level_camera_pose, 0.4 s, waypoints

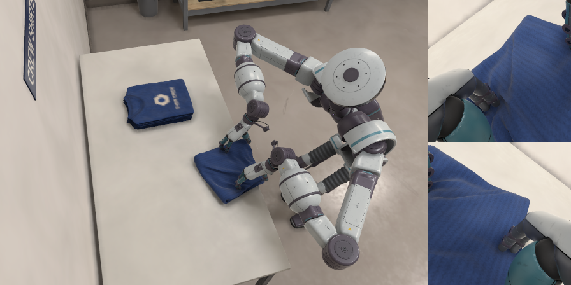R 205 1475 1017, 10 99 3, -92 10 -37, 116, tips 21 -12 152, 30 118 156, 6 129 154. L 275 1477 810, 8 100 2, 97 -8 23, 118, tips 21 12 152, 30 -123 155, 6 -128 155. Base. Camera 1509, 5 82 57, 100 -6 0
R551869504510599503408510463116t500500500i500500500m500500500 L569869453508600502597492523118t500500500i500500500m500500500 B500500500

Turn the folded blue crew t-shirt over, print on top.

R552868504516599505408517464114i500496500m499500500 L568869452515599504596484521114i500507502
